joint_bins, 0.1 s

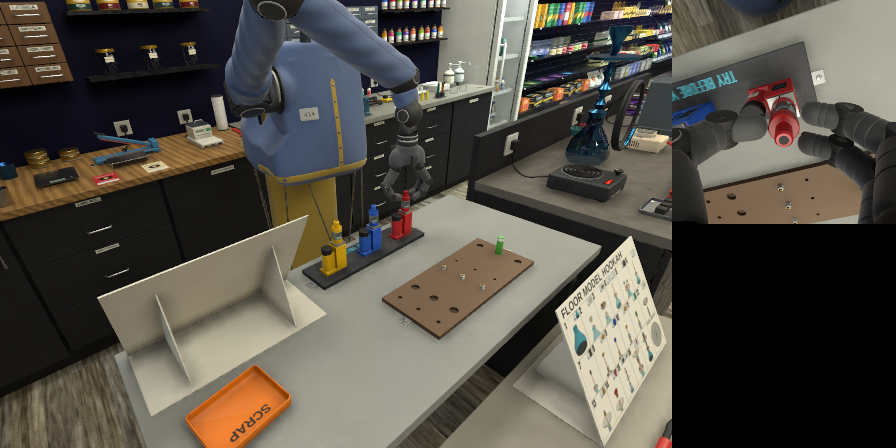R joints 120 6 -113 125 -57 13 124, 511 109 139, 0 0 -100, 13 99 0, 27, tips 0 -26 159, 15 24 160, -15 24 160. Torso joints 688. Base. Camera 1379 -538 640, -80 37 -48, 44 89 -5

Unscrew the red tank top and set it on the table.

126 129 130 128 125 128 157 46 128 128 128 128 128 128 128 128 128 128 128 128 128
